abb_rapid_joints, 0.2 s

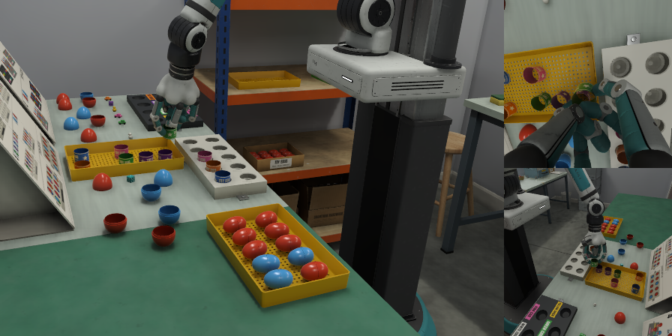R joints -5 34 113 -28 30 -93, 566 -15 86, 10 -23 -97, -52 82 -25, 20, tips 0 29 98, 23 -7 147, 5 -12 115, -6 -11 115, -24 -6 148. Torso joints 714. Camera 815 1249 527, -32 -86 -39, -94 33 5
MoveAbsJ [-4.9,34.2,113.5,-27.8,30.2,-93.2], vmax, fine, tool0;
g_MoveTo 20.2;
Set_thumb [0.0,28.9,98.3];
Set_index [22.7,-7.0,147.1];
Set_middle [5.3,-11.8,114.7];
Set_ring [-5.8,-11.1,115.3];
Set_little [-23.9,-6.5,148.2];
Set_torso [713.8];

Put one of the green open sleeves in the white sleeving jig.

MoveAbsJ [-8.7,32.2,118.2,-35.5,30.7,-75.8], vmax, fine, tool0;
g_MoveTo 22.3;
Set_thumb [0.0,28.0,100.2];
Set_index [6.8,-6.0,139.8];
Set_middle [-7.7,-12.9,101.6];
Set_ring [7.5,-13.1,103.0];
Set_little [-10.2,-5.4,142.3];
